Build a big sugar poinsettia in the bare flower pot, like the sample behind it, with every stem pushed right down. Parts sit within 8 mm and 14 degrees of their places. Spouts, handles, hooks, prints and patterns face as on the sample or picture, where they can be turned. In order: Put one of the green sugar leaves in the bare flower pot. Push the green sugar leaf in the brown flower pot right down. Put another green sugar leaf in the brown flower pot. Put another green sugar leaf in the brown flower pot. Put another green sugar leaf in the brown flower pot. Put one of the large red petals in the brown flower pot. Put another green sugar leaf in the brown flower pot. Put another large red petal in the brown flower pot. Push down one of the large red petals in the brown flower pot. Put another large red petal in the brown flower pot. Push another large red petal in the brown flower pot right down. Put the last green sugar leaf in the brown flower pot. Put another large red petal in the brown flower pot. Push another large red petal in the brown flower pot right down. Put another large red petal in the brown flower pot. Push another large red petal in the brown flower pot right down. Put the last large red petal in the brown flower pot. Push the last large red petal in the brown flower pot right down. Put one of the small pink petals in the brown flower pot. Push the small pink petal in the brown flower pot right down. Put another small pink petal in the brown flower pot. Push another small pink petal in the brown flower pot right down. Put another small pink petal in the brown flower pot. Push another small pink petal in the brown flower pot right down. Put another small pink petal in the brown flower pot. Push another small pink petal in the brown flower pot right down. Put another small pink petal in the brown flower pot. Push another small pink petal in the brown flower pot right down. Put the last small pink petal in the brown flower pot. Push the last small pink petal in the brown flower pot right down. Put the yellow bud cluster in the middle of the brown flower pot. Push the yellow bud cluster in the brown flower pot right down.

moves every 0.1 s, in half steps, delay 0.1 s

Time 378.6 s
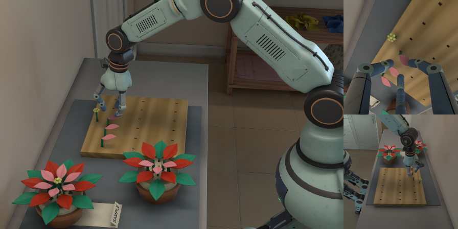C536 R458716558484599499599516503037t500474646i523513647m477513646e536609528

R498508506500516500500
R499502502
hold
hold
R499512502500496500500
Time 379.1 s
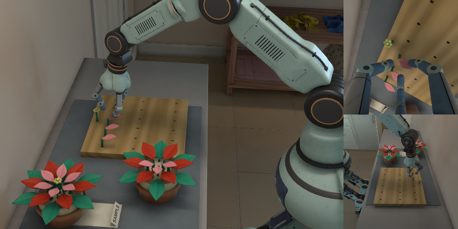C536 R458717560484599501598516492037t500474646i523513647m477513646e535611528

R499522502500492500500
R497526501
R497524501500496500500
R498518499
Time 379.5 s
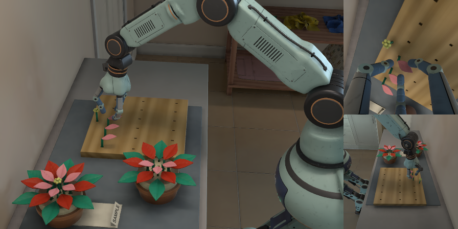C536 R458721560484599500599516496037t500474646i523513647m477513646e534613529

R498512499
R496506501
hold
hold
